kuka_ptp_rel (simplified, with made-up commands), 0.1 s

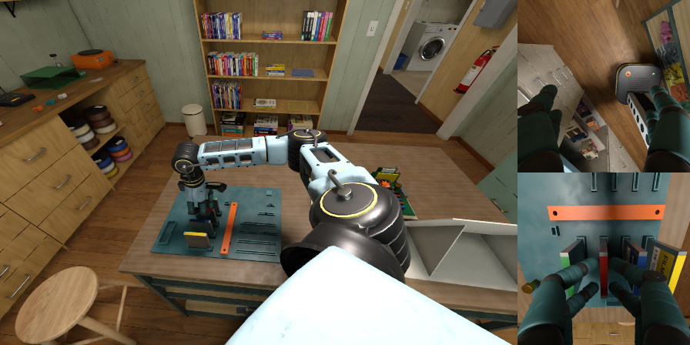R joints 59 57 -70 98 -107 86 98, 476 -281 112, 0 0 -100, -51 86 0, 12, tips 19 -14 131, 19 14 131, -19 14 131, -19 -15 131. L joints 99 104 -96 139 -90 93 -55, 300 358 230, 0 0 -100, 0 -100 0, 112, tips 19 66 131, 19 -66 131, -19 -66 131, -19 66 131. Torso joints 755. Base. Head -55 44. Camera 100 -67 659, 41 -59 -70, -82 -57 0

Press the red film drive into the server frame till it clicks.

R: GRIP(1.8)
R: SET_thumb({thumb_x 0.0, thumb_y 1.9, thumb_z 0.0})
R: SET_index({index_x 0.0, index_y -2.1, index_z 0.0})
R: SET_middle({middle_x 0.0, middle_y -1.8, middle_z 0.0})
R: SET_ring({ring_x 0.0, ring_y 1.4, ring_z 0.0})
